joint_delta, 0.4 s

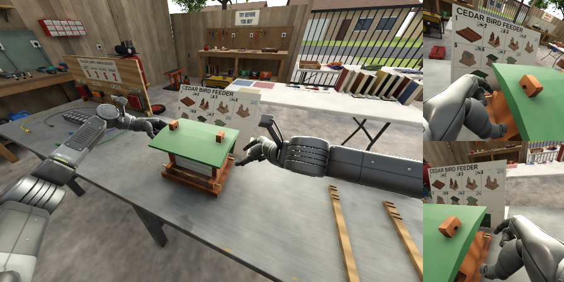R joints 99 41 -90 120 48 -62 124, 511 -18 151, 16 67 -73, 96 -28 -5, 47, tips 15 5 123, 15 89 124, 6 44 75, -10 40 66, -21 39 60. L joints 70 51 -44 63 115 -73 6, 593 294 135, -23 -76 -61, -97 25 6, 47, tips 15 -4 123, 15 -88 124, 7 -43 74, -10 -40 66, -21 -39 60. Torso joints 230. Base. Head 10 31. Camera 133 16 492, 78 15 -60, 17 -98 -2

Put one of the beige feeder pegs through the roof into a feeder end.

R507522492511506512494501t500500500i500500500m500500500r501500500l501499500 L568479501378494420452501t501500500i500499500m500500500r500499500l500500500 E499500
